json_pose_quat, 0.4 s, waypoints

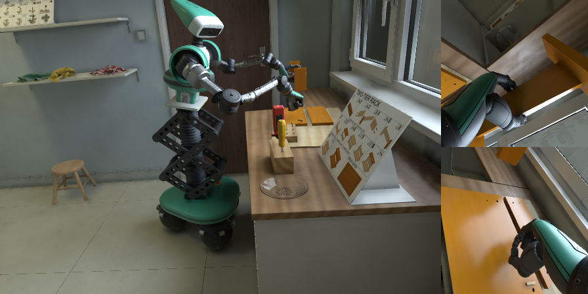R 587 -30 791, 5 2 -100, 74 67 5, 0, tips 17 40 106, 19 52 107, 7 44 73, -10 41 65, -21 39 59. L 635 337 944, 99 15 1, -1 -1 100, 54, tips 15 -12 124, 25 -81 125, 6 -81 125, -10 -43 56, -22 -42 51. Base. Camera 501 -1820 1291, -18 92 -36, 98 16 -9
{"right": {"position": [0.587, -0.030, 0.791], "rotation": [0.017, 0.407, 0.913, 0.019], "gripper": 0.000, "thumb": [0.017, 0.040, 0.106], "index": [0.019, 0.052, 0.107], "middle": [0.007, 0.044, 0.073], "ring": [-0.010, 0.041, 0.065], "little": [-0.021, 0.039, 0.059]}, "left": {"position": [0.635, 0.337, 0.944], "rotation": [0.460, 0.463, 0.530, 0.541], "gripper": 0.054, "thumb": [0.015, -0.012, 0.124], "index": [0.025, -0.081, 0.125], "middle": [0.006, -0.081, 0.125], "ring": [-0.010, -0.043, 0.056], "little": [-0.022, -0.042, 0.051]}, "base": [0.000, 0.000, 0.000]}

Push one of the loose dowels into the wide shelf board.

{"right": {"position": [0.600, -0.068, 0.801], "rotation": [0.144, 0.334, 0.931, -0.018], "gripper": 0.009, "thumb": [0.017, 0.030, 0.107], "index": [0.017, 0.064, 0.107], "middle": [0.007, 0.044, 0.074], "ring": [-0.010, 0.041, 0.066], "little": [-0.021, 0.039, 0.058]}, "left": {"position": [0.634, 0.337, 0.945], "rotation": [0.459, 0.464, 0.530, 0.542], "gripper": 0.040, "thumb": [0.017, -0.041, 0.118], "index": [0.023, -0.065, 0.123], "middle": [0.006, -0.064, 0.121], "ring": [-0.011, -0.042, 0.056]}}
